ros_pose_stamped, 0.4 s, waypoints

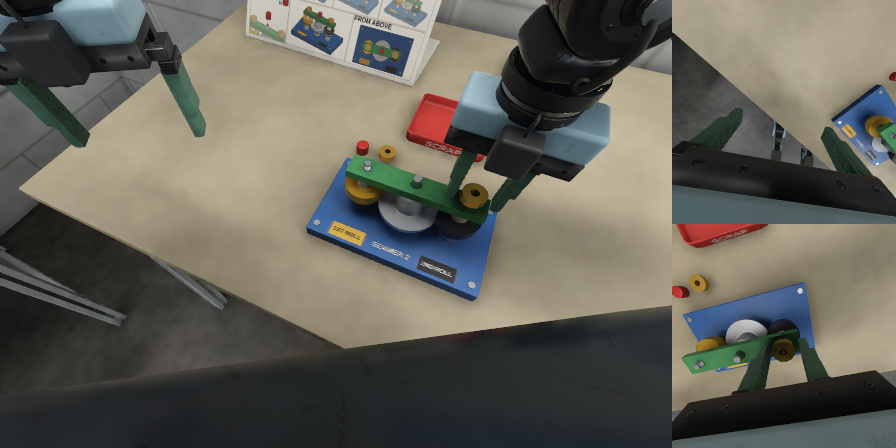R 387 -194 122, 0 -1 -100, -54 -84 1, 40. L 469 165 185, 0 0 -100, 0 -100 0, 110. Camera 202 -9 404, 50 -6 -86, -13 -99 0
right_pose: {position: {x: 0.3868, y: -0.1944, z: 0.1224}, orientation: {x: 0.960, y: -0.281, z: 0.000, w: 0.004}}
right_gripper: {position: 0.0402}
left_pose: {position: {x: 0.4688, y: 0.1645, z: 0.1846}, orientation: {x: -1.000, y: 0.000, z: 0.001, w: 0.000}}
left_gripper: {position: 0.1100}

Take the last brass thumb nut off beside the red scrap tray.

right_pose: {position: {x: 0.3864, y: -0.1941, z: 0.1228}, orientation: {x: 0.779, y: -0.627, z: 0.002, w: 0.004}}
right_gripper: {position: 0.0182}
left_pose: {position: {x: 0.4687, y: 0.1645, z: 0.1851}, orientation: {x: -1.000, y: 0.000, z: 0.000, w: 0.000}}
